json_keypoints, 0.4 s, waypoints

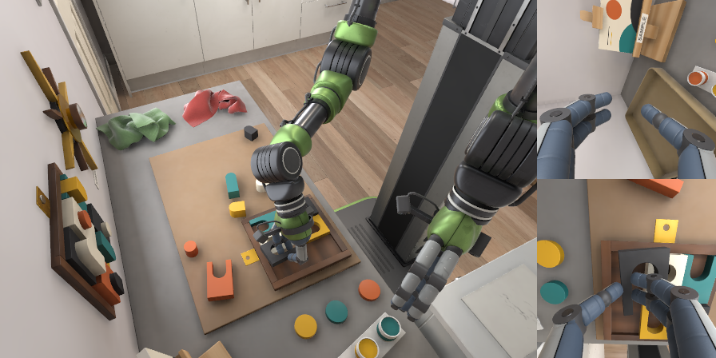R 511 156 861, 5 0 -100, 13 -99 1, 8, tips 0 -13 145, 12 13 146, -12 12 147. L 459 398 1083, 78 36 -51, -46 -21 -86, 36, tips 0 27 145, 12 -26 147, -12 -26 147. Base. Camera 700 478 1542, -27 -60 -76, -91 42 -1
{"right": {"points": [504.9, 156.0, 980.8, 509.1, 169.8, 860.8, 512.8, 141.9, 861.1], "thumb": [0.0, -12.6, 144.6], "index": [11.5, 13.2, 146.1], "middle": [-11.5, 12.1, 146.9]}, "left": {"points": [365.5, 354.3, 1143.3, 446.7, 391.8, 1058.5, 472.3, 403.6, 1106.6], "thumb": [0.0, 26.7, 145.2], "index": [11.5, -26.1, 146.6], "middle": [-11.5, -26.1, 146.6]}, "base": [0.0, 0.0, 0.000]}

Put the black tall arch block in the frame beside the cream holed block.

{"right": {"points": [503.7, 180.9, 962.5, 503.7, 186.9, 842.2, 503.6, 166.9, 842.9], "thumb": [0.0, -3.9, 140.9], "index": [11.5, 5.2, 143.1], "middle": [-11.5, 2.5, 143.4]}, "left": {"points": [365.5, 354.4, 1143.2, 446.6, 391.9, 1058.4, 472.3, 403.8, 1106.6], "thumb": [0.0, 27.0, 145.2], "index": [11.5, -26.2, 146.2], "middle": [-11.5, -26.2, 146.2]}, "base": [0.1, 0.2, 0.000]}
